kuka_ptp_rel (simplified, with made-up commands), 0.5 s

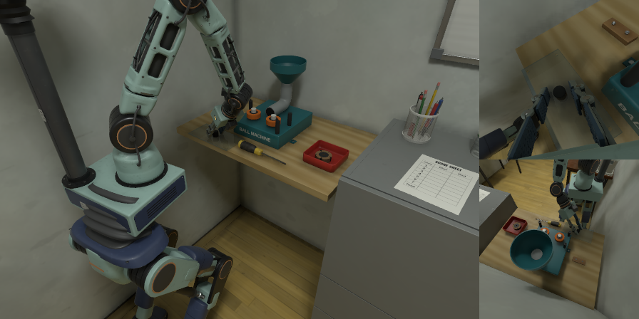R joints 40 25 15 133 62 41 36, 421 7 829, 30 58 -75, 88 -47 -1, 42. Torso joints 261. Base. Camera -446 -622 1425, 70 43 -57, 50 -86 -2

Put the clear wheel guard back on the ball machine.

PTP_REL {A1 -0.06, A2 0.02, A3 -0.01, A4 -0.01, A5 -0.03, A6 0.00, A7 0.09}
GRIP(1.2)
